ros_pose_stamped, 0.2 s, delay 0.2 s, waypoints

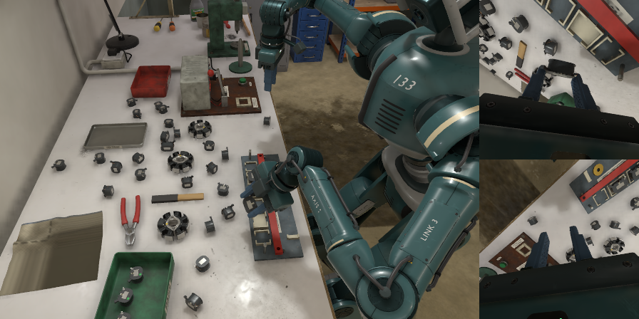R 338 -263 1036, 0 0 -100, 43 90 0, 35. L 436 90 903, 52 -20 -83, -26 89 -38, 43. Base. Camera 504 659 1568, -6 -74 -67, -100 8 -1
right_pose: {position: {x: 0.3380, y: -0.2631, z: 1.0365}, orientation: {x: -0.220, y: -0.976, z: 0.002, w: 0.001}}
right_gripper: {position: 0.0351}
left_pose: {position: {x: 0.4358, y: 0.0904, z: 0.9026}, orientation: {x: -0.182, y: 0.939, z: -0.156, w: 0.248}}
left_gripper: {position: 0.0432}
base: {forward: 0.0000, left: 0.0000, turn_left: 0.000}

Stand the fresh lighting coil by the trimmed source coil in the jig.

right_pose: {position: {x: 0.3375, y: -0.2629, z: 1.0371}, orientation: {x: -0.220, y: -0.976, z: 0.001, w: 0.001}}
left_pose: {position: {x: 0.4097, y: 0.0775, z: 0.8876}, orientation: {x: -0.023, y: 0.910, z: -0.028, w: 0.414}}
left_gripper: {position: 0.0338}
base: {forward: 0.0001, left: -0.0001, turn_left: 0.000}
